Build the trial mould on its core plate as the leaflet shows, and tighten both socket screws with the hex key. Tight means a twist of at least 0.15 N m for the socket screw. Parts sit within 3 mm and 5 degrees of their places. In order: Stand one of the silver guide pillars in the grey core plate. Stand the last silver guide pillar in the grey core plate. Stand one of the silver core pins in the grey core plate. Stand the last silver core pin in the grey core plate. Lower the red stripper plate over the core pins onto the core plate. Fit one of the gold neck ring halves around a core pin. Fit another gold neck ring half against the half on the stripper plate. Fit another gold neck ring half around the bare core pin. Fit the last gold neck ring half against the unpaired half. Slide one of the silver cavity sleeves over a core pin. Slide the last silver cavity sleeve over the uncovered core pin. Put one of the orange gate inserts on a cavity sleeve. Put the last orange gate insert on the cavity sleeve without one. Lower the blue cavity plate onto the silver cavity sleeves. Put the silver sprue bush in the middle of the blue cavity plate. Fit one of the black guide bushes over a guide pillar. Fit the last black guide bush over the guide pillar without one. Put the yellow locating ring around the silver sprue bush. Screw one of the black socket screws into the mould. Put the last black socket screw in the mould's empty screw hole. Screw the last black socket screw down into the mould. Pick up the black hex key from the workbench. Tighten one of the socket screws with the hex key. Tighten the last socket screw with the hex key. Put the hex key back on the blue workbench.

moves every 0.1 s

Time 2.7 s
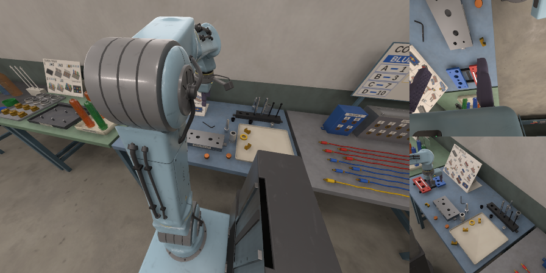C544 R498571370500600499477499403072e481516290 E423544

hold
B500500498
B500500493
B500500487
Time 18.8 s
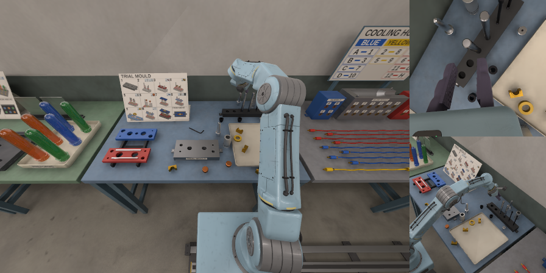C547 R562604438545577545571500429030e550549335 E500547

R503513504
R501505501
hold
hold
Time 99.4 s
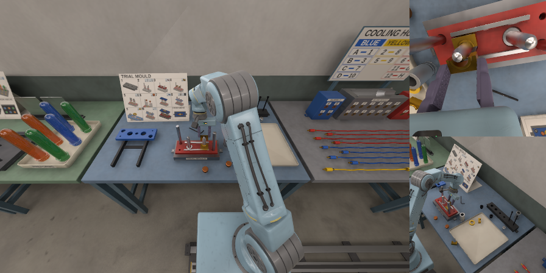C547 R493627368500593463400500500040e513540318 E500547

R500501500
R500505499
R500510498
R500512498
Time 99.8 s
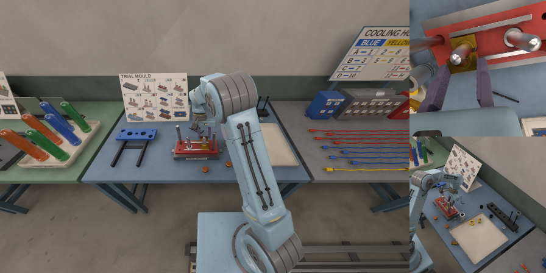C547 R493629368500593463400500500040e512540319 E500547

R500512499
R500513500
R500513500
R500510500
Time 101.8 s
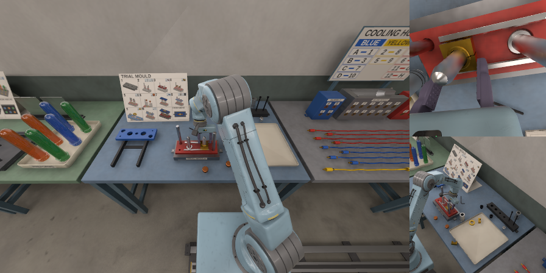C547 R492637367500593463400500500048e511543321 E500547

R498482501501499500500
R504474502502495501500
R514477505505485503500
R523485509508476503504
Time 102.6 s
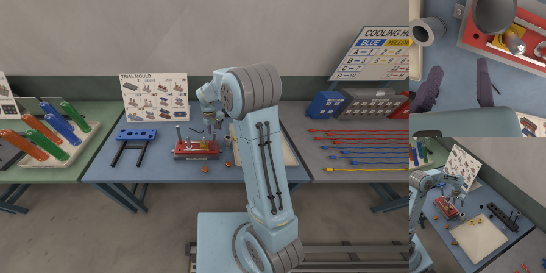C547 R508626374512598485419501441052e520534314 E500547

R528498512508468498500
R528499511508468497500
R528500511507469495500
R528501511506469493500
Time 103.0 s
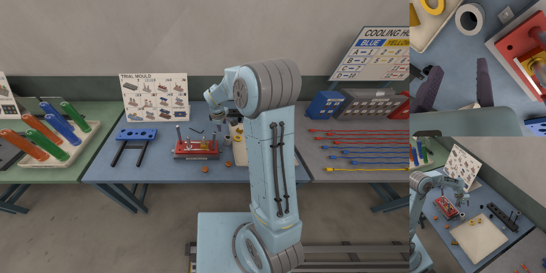C547 R521625379520598504456512411052e526531311 E500547

R528502512505468492500
R528502511504469491500
R528503511504470489500
R528504512504470488500
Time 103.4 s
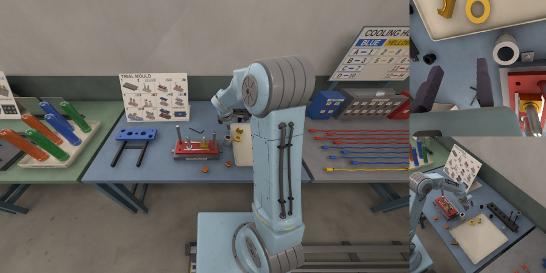C547 R533627384528594521505520402052e530529309 E500547

R528505511503471487500
R528507511502470485500
R527508511501471484500
R528511511501473483500
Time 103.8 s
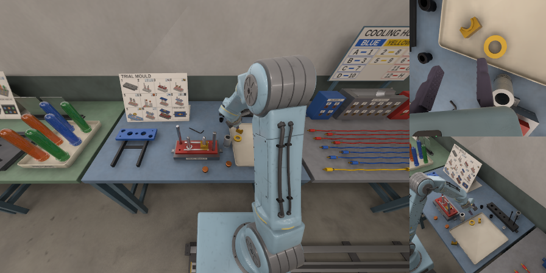C547 R545630389536586537551515416052e531529310 E500547

R527515511501475483500e482509510
R522518510501478484500e474514513
R515520507500485488500e471516514
R510519504500491493500e470518514
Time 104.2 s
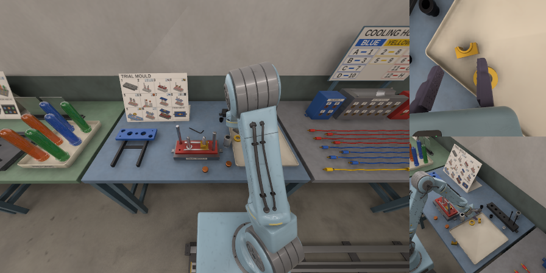C547 R554638392540578548575502434052e522535315 E500547

R506515503500495495500
R502508501500498498500
hold
hold
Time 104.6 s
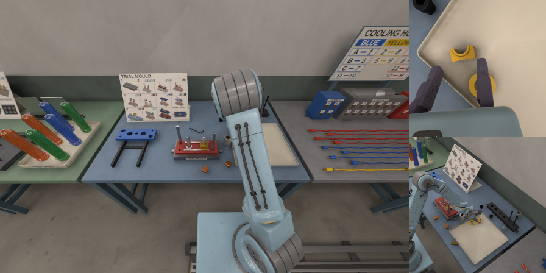C547 R555641393541577550577500436052e515539318 E500547

R500499500
R502503502
R505510507500500499500
R508514511
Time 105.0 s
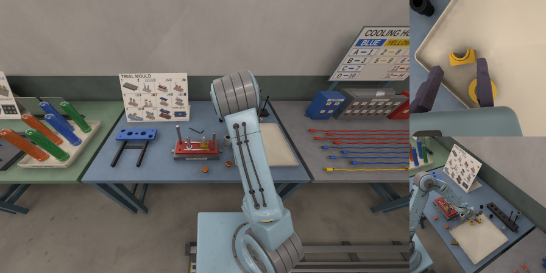C547 R557644395541576550577500437052e515541320 E500547

R508514510
R505510508500500500490
R500505506
R496500504
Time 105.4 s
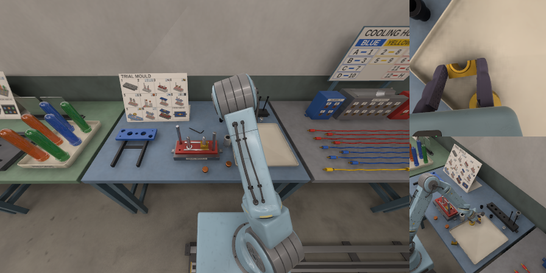C547 R558647398541576549577499436042e516544325 E500547

hold
hold
hold
R500500500500500500460
R500500500500500500460
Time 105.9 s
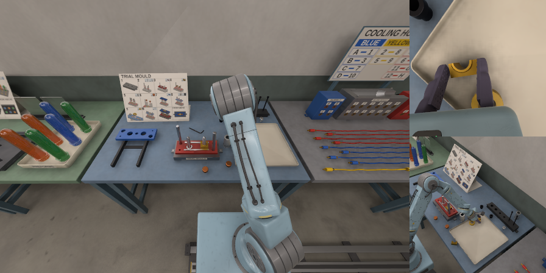C547 R558647398541576550577499436041e515545325 E500547

R500500500500500500460
hold
hold
hold
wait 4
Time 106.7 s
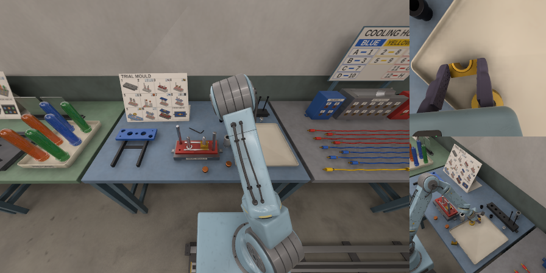C547 R558647398541576550577499436040e515545325 E500547

R500492499500500501500
R499484499500501501500
R498480499
R496477499500504503500
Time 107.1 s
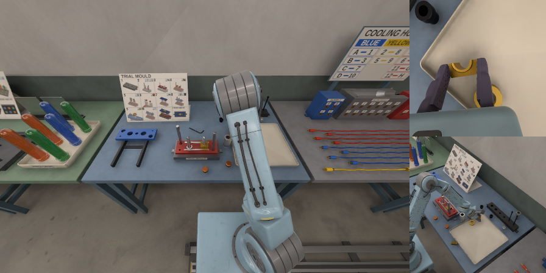C547 R557642398541577549577500436040e518541322 E500547

R491472496500507506500
R487469494499510508500
R482469493498512509500
R476469491497518512500
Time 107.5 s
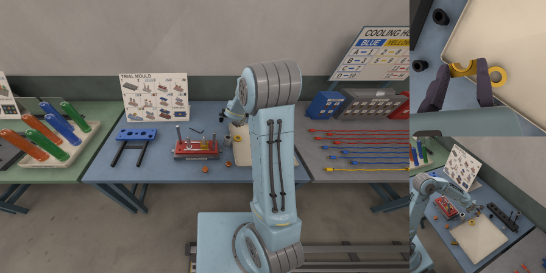C547 R552629396539582542566507425040e531532313 E500547

R469471488496523515500
R465476487496526515500
R465480487495528513500
R465483487495529512500
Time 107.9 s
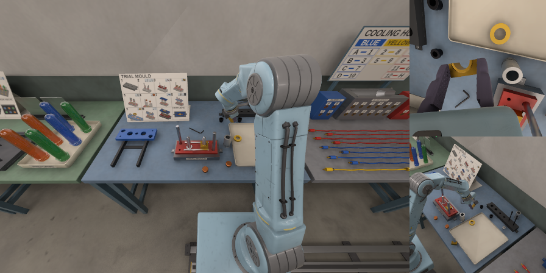C547 R537618390533591523531513406040e532529309 E500547

R465486487494530511500
R465488487494530509500
R465490487493530507500
R465491486492531505500
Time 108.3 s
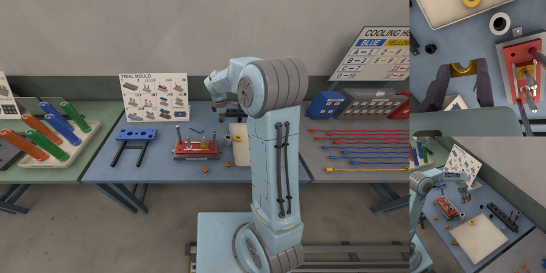C547 R522612384525597501485505401040e527530310 E500547

R465493487492531503500
R465494487491531501500
R465495487490531500500
R465496487490530498500
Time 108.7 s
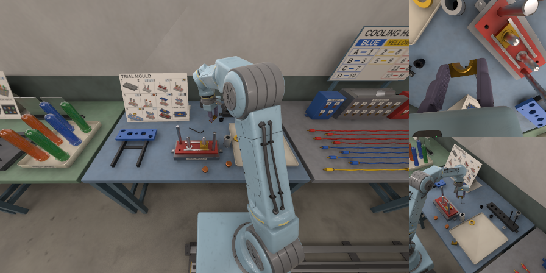C547 R506609378517596479442492419040e521534314 E500547

R464496487489531496500
R465498487488531495500
R465499487488529494500
R464500487487529491500
